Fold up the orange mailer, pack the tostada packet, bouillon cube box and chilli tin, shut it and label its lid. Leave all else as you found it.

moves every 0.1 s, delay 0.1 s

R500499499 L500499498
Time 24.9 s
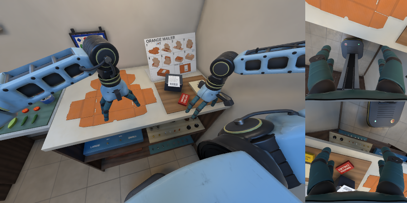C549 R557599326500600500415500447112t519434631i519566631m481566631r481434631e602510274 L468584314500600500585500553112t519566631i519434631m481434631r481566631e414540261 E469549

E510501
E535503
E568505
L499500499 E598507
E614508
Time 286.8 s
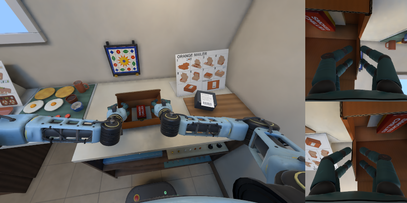C548 R509611345488549587401497488017t519482631i519516631m481516631r481484631e592587291 L456610337485549586402504481017t519517631i519484631m481484631r481516631e394558275 E492548

hold
L500500499t500498500
L499500500
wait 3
R501498499499500500500t500494500i500506500m500506500r500494500 L501498498499500500500t500506500i500494500m500494500r500506500
R501495497498500500500t500486500i500515500m500515500r500486500 L501496497498500500500t500520500i500482500m500482500r500518500
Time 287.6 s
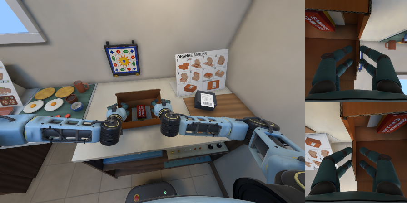C548 R509611345488549587401497488016t519484631i519516631m481516631r481484631e592587291 L456610337485549586402503481015t519516631i519484631m481484631r481516631e394558275 E492548

R501491493498500500500 L501492492498500500500t500532499i500471500m500471500r500529500e499491500
R502488487497500500500 L502488487497500500500t500536499i500464500m500464500r500536500e498491499
R503483480m500504500 L503483480497500499500t500530500i500466500m500467500r500535500e496490497
R503481476497501499500 L504481476497500499500i500475499m500475499r500525499
R502485480 L504484480t500510500
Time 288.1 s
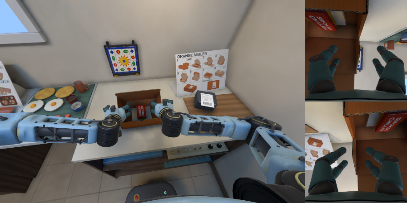C548 R510607342488551585401496488044t519470631i519530631m481530631r481470631e592586291 L456607334485552584402503481091t519556631i519448632m481448632r481552633e393555274 E492548

R501491488
hold
R501498498500500500500 Li500499500
L500499499
hold
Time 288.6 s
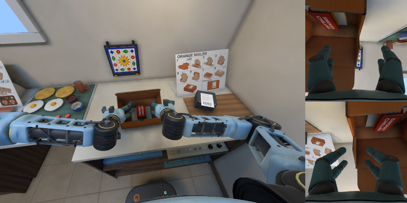C548 R511603337489553584401497489045t519470631i519531631m481530631r481470631e592585292 L457603329486553584402504481112t519566631i519434631m481434631r481565631e393553274 E492548

hold
R500500499
R499500499
hold
R499500499
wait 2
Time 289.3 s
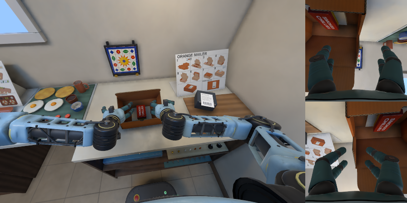C548 R510603337489553584401497489045t519470631i519531631m481530631r481470631e592585292 L457603329486553584402504481112t519566631i519434631m481434631r481565631e393553274 E492548

R493495492496499499500 L488500495499505496500
R485490484492498498500 L475500492497510491500
R473482475486497496500 L458500488495517484500
R465474470481496494500e449496526 L449500485493521478500
R462461476480495493500e445480533 L455499489488519470500
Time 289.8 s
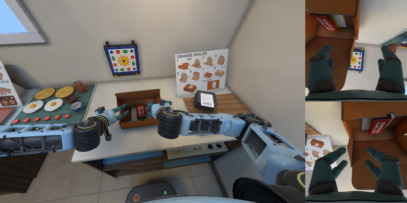C548 R506601333489559580401498488045t519470631i519531631m481530631r481470631e586586295 L451604328497556583401510489112t519566631i519434631m481434631r481566631e382553260 E492548

R464449485481494493500e446459536 L469498496484514463500
R468444495482493492500e453443534 L482495505480509459500
R471445502484492492500e461436528 L490494511478505458500
R472449506486490491500e468435520 L493493514477502459500
R474459508490480486500e480456512 L495495515474501458500e502504515
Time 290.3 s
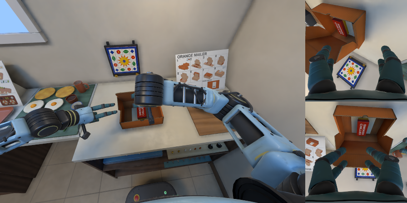C548 R493584328491578561402504480045t519470631i519531631m481530631r481470631e567571308 L440606326540566564415553499112t519566631i519434631m481434631r481566631e373552231 E492548

R477471511495469480500e493434506 L496496517472502456500
R478481515498459476500e498433501 L499498518470502452500
R480486520500453474500e496443499 L502497520469503450500e510525541
R480489522499451473500 L504497519469502449500e514540539
R479491523500451473500 L505498517469502450500e520558535
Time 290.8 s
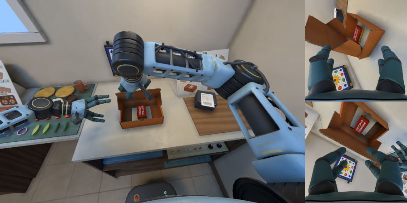C548 R482572334491586550429530436045t519470631i519531631m481530631r481470631e561546311 L439605332581546535465587466112t519566631i519434631m481434631r481566631e375555240 E492548

R479493522500451474500 L509502515471502454500e526567529
R479494521501451474500 L514505515474502460500e531565525
R481498521501456476500 L524506514481501471500e531554521
R485505522501465481500 L535506511489500483500e527542515
R489512521501476487500 L539505508e521531509
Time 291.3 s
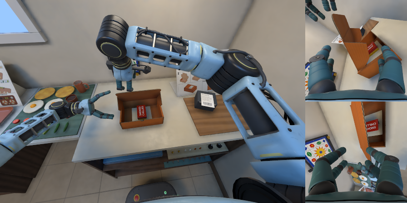C548 R473570342493590543496543410045t519470631i519531631m481530631r481470631e552539309 L444606339597506523510577437112t519566631i519434631m481434631r481566631e384577252 E492548

R494518519 L534503505e516524505
R497518514 L525503502e513518503
L516505501e510514502
L509507499e509511501
L504508497e507510500
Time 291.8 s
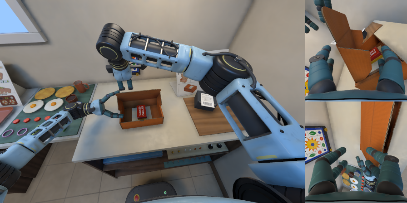C548 R470576349494590543513543411045t519470631i519531631m481530631r481470631e547540309 L455608341597503523513575435112t519566631i519434631m481434631r481566631e390587254 E492548

L503508496e506509499
L502506496e505508499
L502504497
hold
Lr500503499
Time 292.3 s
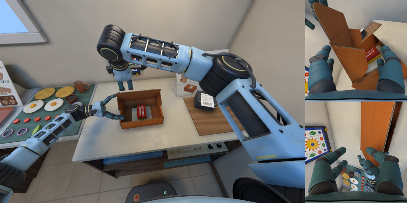C548 R470576349494590543513544411045t519470631i519531631m481530631r481470631e547540309 L456610340597503523513575435112t519566631i519434631m481434631r481563632e392590254 E492548

hold
L501501499500500500500r500505498
Lr500506498
hold
Lr500507497
Lr500508497
R502499500 Lr500508496
Lr500509496
Lr500509496
R502499499 Lr500510496
Lr500510495
Lr500511495
Lr500511495
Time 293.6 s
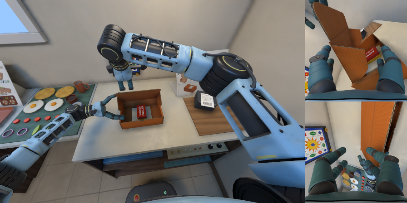C548 R470576349494590543513544411045t519470631i519531631m481530631r481470631e547540309 L455610340597503523514574434112t519566631i519434631m481434631r481563632e392591253 E492548

R501501498 Lr500512495
R502506492
R504514484 Lr500512495
R506523471502499500500 Lr500512494
R507530461504499501500 Lr500513494
R507532459505500501500
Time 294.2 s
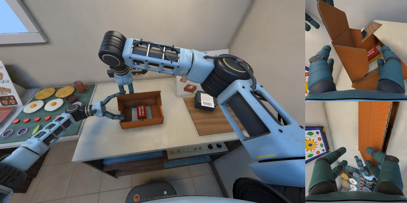C548 R471580345494590544513544411044t519470631i519530631m481530631r481470631e549542310 L455610340597503523514574434112t519566631i519434631m481434631r481564632e392591253 E492548

R506530463505500501500
R505529472 Lr500514494
R504528480502500500500
R503529488i500502501 L501502498r500513493
R502532495m500504501 Lr500513493
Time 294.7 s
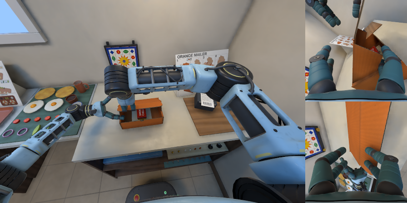C548 R473591332492587550513550414041t519470631i519527630m481527630r481470631e553547311 L455610340597503523514574435112t519566631i519434631m481434631r481566632e392591254 E492548

R500532502i500507502m500506501
R500532508499500500500i500508502m500508502
R499529515496500499500i500509502
R498526521492500499500i500509501m500508501
R497521525488500498500i500507501 Lr500514493
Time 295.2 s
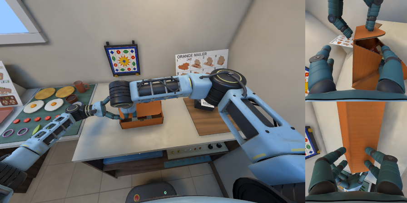C548 R473603333493587548513549414043t519470631i519529631m481530631r481470631e553553311 L455610341597503523514574435112t519566631i519434631m481434631r481565631e392591254 E492548

R497516525486500498500i500503500
Ri500500499 L501500499
R500503508496500500500i500498500m500499501 L501498500e503503501
R502497496503500501500i500496500 L500495501e504504501
R503491487506500501500i500496500m500496500 L500493501e504504501
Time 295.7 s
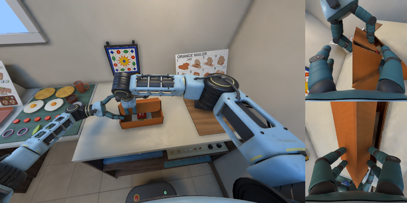C548 R471609340495594535514535407050t519470631i519536631m481536631r481470631e550556311 L456610341597503523514574435112t519566631i519434631m481434631r481567631e392591254 E492548

R504489485507500501500i500495500m500495500 L499492501e503503501
R503490488505500501500t500504499i500496499m500496499r500504499 L499492500r500506496e502503500
R502494493t500508498i500492498m500492498r500510498 L495494499r500502498e501502500
R502497496 L492496498r500494503e501503499
R502499498501500500500i500493499m500493499r500509499 L487498497r500490505e502504498
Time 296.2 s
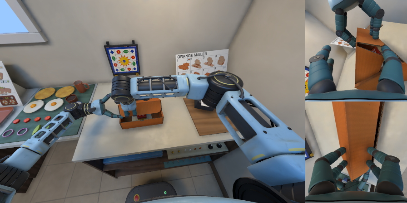C548 R472606336494591541514542410045t519471631i519532631m481533631r481471631e552554311 L455607341597503523514574435112t519566631i519434631m481434631r481577625e393592253 E492548

Rt500504500 L485500496r500490505e503505497
Rt500502500i500497500m500497500r500504500 L488499497r500491504e503504499
Rt500501500i500500501m500499500r500502500 Lr500493503
Rt500499500i500501500m500501500r500501500 Lr500497501
R501500499i500502500m500502500r500499500 Lr500500501
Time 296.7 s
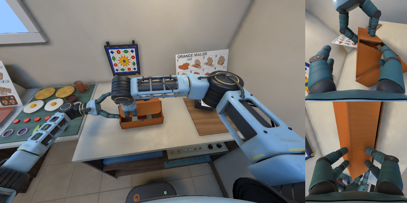C548 R472605335494591542514542410039t519474630i519529631m481530631r481474631e553554311 L450607340597503523513574435112t519566631i519434631m481434631r481566631e394593252 E492548

Ri500502500 Lr500501500
Rr500499500
Rt500499500m500501500r500499500
Ri500502500
Rm500502500
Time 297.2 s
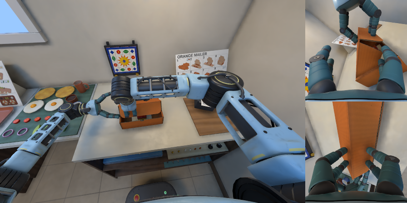C548 R472605335494591542514542410042t519473630i519531631m481532630r481473631e552554311 L450607340597503523514574435112t519566631i519434631m481434631r481566631e394594252 E492548

Rt500497501i500500501m500499501r500497501 L502499499
Ri500499501m500498501r500497500
Ri500498501
Rt500499500m500498501
Rm500498500
Rm500498500
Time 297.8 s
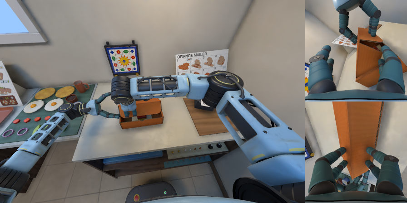C548 R472605335494591542514542410045t519470631i519531631m481531631r481470631e552554311 L450607340597503523514574435112t519566631i519434631m481434631r481566631e394594252 E492548

hold
R502500500 L502500499
R503500500500499500500 L504501499500499500500
R503501499501499500500 L504503499
R503502499502499500500 L504506499
R503505498503500501500 L503508498
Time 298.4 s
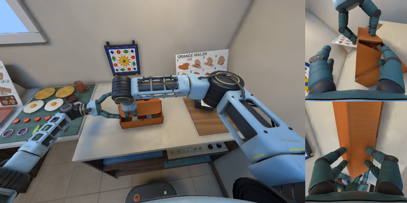C548 R473606335493591542515542411045t519469631i519530631m481530631r481470631e553554311 L451607340597503524514574435112t519566631i519434631m481434631r481566631e394594251 E492548

R503508498503500501500 L502508497
R502512498504500501500 L502506497
R501515500505500501500i500500499
R501519502506500501500e499504500
R501521503507500501500e500505500 Lr500505498
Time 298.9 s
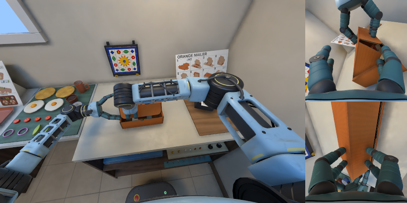C548 R473609335492588546514547413045t519469631i519530631m481530631r481469631e554556311 L451610340597503524514574435112t519566631i519434631m481434631r481562633e395595251 E492548

R501521503509500501500m500501500 Lr500506498e501500501
R501519501511500502500 L501501500r500507497
R502516498 Lr500508497
R502513495502500501500i500500501m500499500 Lr500509497
R502509495498500500500 Lr500509496
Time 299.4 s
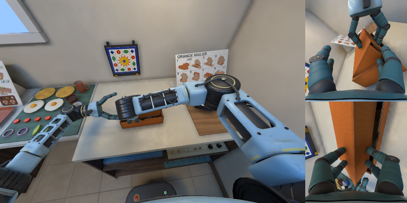C548 R473616335491582556513557419046t519469631i519531630m481531631r481469631e553557311 L451610340597503524514574434112t519566631i519434631m481434631r481562632e394595252 E492548

Lr500510496
R501502498 Lr500511495
Rt500502500i500498500m500497500
Ri500497500 Lr500512495
Rm500496500r500503501 Lr500513495
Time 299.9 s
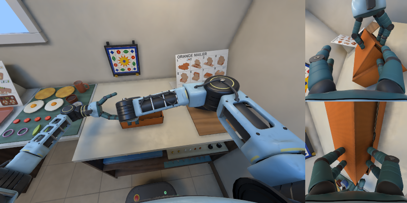C548 R473618334491584554514555417048t519468631i519532631m481533632r481468631e553558311 L451610340597502524514574434112t519566631i519434631m481434631r481563632e394595251 E492548

Rt500503500m500495499 Lr500513494
R501502500496500500500i500496500 L501500500r500514494
R501504499490500498500r500504500 L501498501
R502505493486500498500t500504499 L500494501r500515493
R503505485487500498500i500496499m500496499r500504499 L498491501
R504507480 L492487499r500512494
R504512481498500500500i500500499m500501500 L482484496
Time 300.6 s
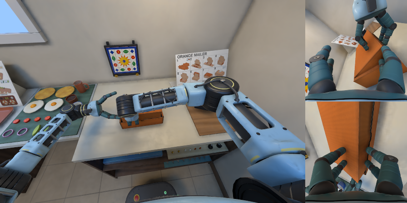C548 R474620332493589544515545412043t519470631i519529631m481529631r481469632e553559310 L450608340597502524514574434112t519566631i519434631m481434631r481570630e394594251 E492548

R503518485502500501500i500502500 L475480494r500499501
R502523490504500501500m500502501 L472478493r500492504
R502522494504500501500 L476481495r500490505
R502516497t500501500 L485487497
Rm500501500 Lr500495502
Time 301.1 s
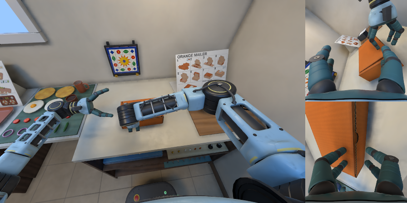C548 R474625327493589545514545412043t519470631i519530631m481530631r481470631e553562310 L442602339597503524514574435112t519566631i519434631m481434631r481572628e390591249 E492548

R501504499501500500500
hold
hold
Rt500500501
hold
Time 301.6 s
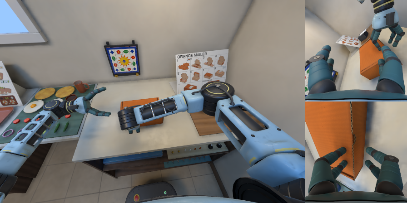C548 R474628327492588547514548413044t519470631i519530631m481531631r481469631e553563310 L439600339597503524514574435112t519566631i519434631m481434631r481566631e390590249 E492548

hold
R506494503498500500500t500493500i500507500m500506500r500495500 L504501500494498503500t500488500i500512500m500512500r500488500
R512485506496500500500t500492500r500494500 L507503501487495507500
R521472511494500499500t500491499r500493499 L510504503478492512500t500489500i500511500m500512500r500489500e485481494
R530461514492500499500t500497500r500496500 L514505503471489516500t500490499i500510499m500511499r500490499e483474498
R540454518490503499500t500501500 L517507504464486520500t500489500i500511500m500512500r500489500
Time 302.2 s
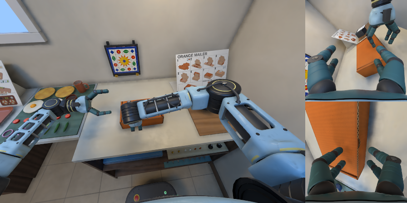C548 R479623328493590543515544411059t519461631i519536631m481536631r481464631e557561310 L442601339595515528512564424091t519553632i519446631m481446631r481554631e388588247 E492548

R549452521488509500500t500502500 L519508506458484523500t500489500i500511500m500512500r500489500
R553461521486525503500 L519509508455483525500t500488500i500512500m500512500r500488500
R555473518484541506500 L520509511455482525500t500489500i500511500m500512500r500489500
R555484516483553507500 L524511516463485522500t500489500i500511500m500512500r500489500
R556490515482558507500 L529513521473488517500t500488500i500512500m500512500r500488500
